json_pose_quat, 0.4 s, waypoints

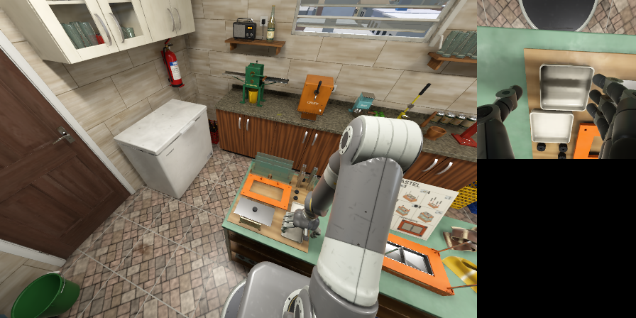R 423 -6 73, 0 0 -100, 3 100 0, 120, tips 0 -73 176, 30 70 178, 0 70 178, -30 71 178. Base. Camera 16 183 934, 66 24 -72, 34 -94 0
{"arm": {"position": [0.423, -0.006, 0.073], "rotation": [0.000, -0.017, -1.000, 0.001], "gripper": 0.120, "thumb": [0.000, -0.073, 0.176], "index": [0.030, 0.070, 0.178], "middle": [0.000, 0.070, 0.178], "ring": [-0.030, 0.071, 0.178]}, "base": [0.000, 0.000, 0.000]}

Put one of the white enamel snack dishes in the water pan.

{"arm": {"position": [0.435, 0.012, 0.074], "rotation": [0.001, -0.017, -1.000, 0.001], "gripper": 0.119, "thumb": [0.000, -0.072, 0.175], "middle": [0.000, 0.071, 0.178]}}
